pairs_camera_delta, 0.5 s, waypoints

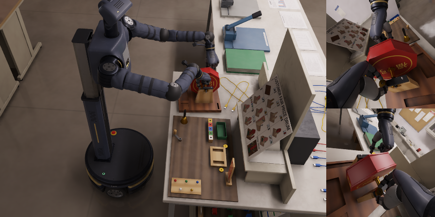R 244 -146 2019, -2 69 73, 81 -41 41, 8, tips 10 30 124, 17 63 125, 7 43 65, -9 41 57, -21 40 52. L 306 -254 2121, -2 69 72, -26 -70 66, 9, tips 19 -30 124, 15 -63 126, 6 -44 63, -9 -41 57, -22 -41 52. Base. Camera 1535, 2 -69 -73

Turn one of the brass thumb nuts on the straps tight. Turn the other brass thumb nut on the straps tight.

R: position x=-1 y=+0 z=+0 rotation rx=+0.2 ry=-17.3 rz=-17.9 grip=+6 thumb thumb_x=+0 thumb_y=-3 thumb_z=+0 index index_x=+0 index_y=+3 index_z=+0 middle middle_x=+0 middle_y=+0 middle_z=+2 ring ring_x=+0 ring_y=-1 ring_z=+1 little little_x=+0 little_y=-1 little_z=+1 | L: position x=+0 y=+0 z=+1 rotation rx=+0.5 ry=-17.3 rz=-18.1 grip=+7 thumb thumb_x=+0 thumb_y=+4 thumb_z=+0 index index_x=+0 index_y=-5 index_z=+0 middle middle_x=+0 middle_y=+1 middle_z=+1 ring ring_x=+0 ring_y=+1 ring_z=+1 little little_x=+1 little_y=+1 little_z=+1 | base forward=+0 left=+0 turn_left=+0.0
